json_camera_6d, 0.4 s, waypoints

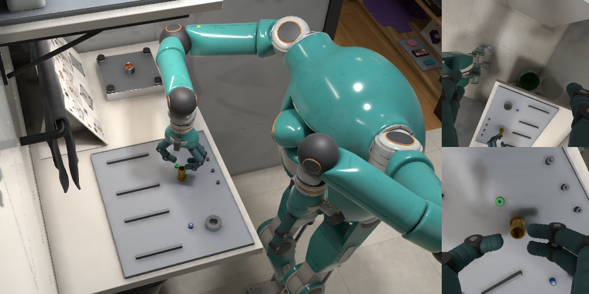R -108 46 1695, -6 67 74, 96 24 -14, 26, tips 0 -22 129, 12 21 131, -12 21 131. L 158 169 1259, -5 67 74, -76 45 -47, 126, tips 0 75 145, 12 -74 147, -12 -74 147. Base. Camera 1350, 6 -68 -74
{"right": {"position": [-0.108, 0.046, 1.695], "rotation": [0.268, -0.706, 0.656, 0.962, 0.237, -0.138], "gripper": 0.026, "thumb": [0.000, -0.022, 0.129], "index": [0.012, 0.021, 0.131], "middle": [-0.012, 0.021, 0.131]}, "left": {"position": [0.158, 0.169, 1.259], "rotation": [0.647, 0.583, -0.491, -0.761, 0.452, -0.466], "gripper": 0.126, "thumb": [0.000, 0.075, 0.145], "index": [0.012, -0.074, 0.147], "middle": [-0.012, -0.074, 0.147]}, "base": [0.000, 0.000, 0.000]}

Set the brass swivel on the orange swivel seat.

{"right": {"position": [-0.106, 0.052, 1.695], "rotation": [0.268, -0.703, 0.659, 0.962, 0.236, -0.139], "gripper": 0.025, "thumb": [0.000, -0.020, 0.129], "index": [0.012, 0.021, 0.131], "middle": [-0.012, 0.020, 0.130]}, "left": {"position": [0.158, 0.169, 1.259], "rotation": [0.647, 0.584, -0.491, -0.761, 0.452, -0.466], "gripper": 0.126, "thumb": [0.000, 0.075, 0.145], "index": [0.012, -0.074, 0.147], "middle": [-0.012, -0.074, 0.147]}, "base": [0.000, 0.000, 0.000]}
